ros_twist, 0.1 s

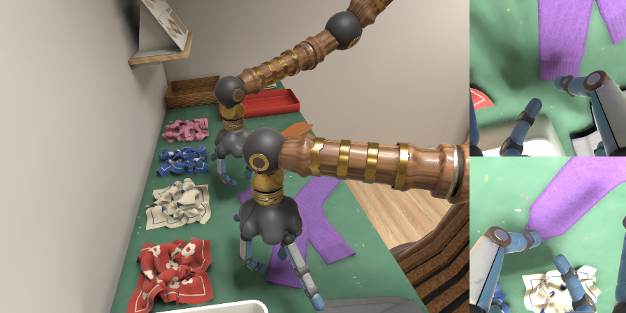R 751 -142 75, 0 0 -100, 82 57 0, 35, tips 0 -28 179, 143 0 160, 0 27 179, -143 0 160. L 709 181 77, 0 0 -100, -89 -45 0, 34, tips 0 27 179, 145 0 158, 0 -27 178, -144 0 159. Base. Camera 769 649 644, -1 -85 -52, -99 7 -10

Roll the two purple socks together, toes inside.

right_twist: {linear: {x: 0.004, y: 0.020, z: -0.017}, angular: {x: 0.00, y: -0.03, z: -0.03}}
right_gripper: {position: 0.035}
right_thumb: {thumb_x: 0.000, thumb_y: 0.000, thumb_z: 0.000}
right_index: {index_x: 0.000, index_y: 0.000, index_z: 0.000}
right_middle: {middle_x: 0.000, middle_y: 0.000, middle_z: 0.000}
right_ring: {ring_x: 0.000, ring_y: 0.000, ring_z: 0.000}
left_twist: {linear: {x: 0.003, y: 0.005, z: -0.021}, angular: {x: 0.00, y: 0.00, z: 0.00}}
left_gripper: {position: 0.034}
left_thumb: {thumb_x: 0.000, thumb_y: 0.000, thumb_z: 0.000}
left_index: {index_x: 0.000, index_y: 0.000, index_z: 0.000}
left_middle: {middle_x: 0.000, middle_y: 0.000, middle_z: 0.000}
left_ring: {ring_x: 0.000, ring_y: 0.000, ring_z: 0.000}
cmd_vel: {linear: {x: 0.000, y: 0.000}, angular: {z: 0.00}}
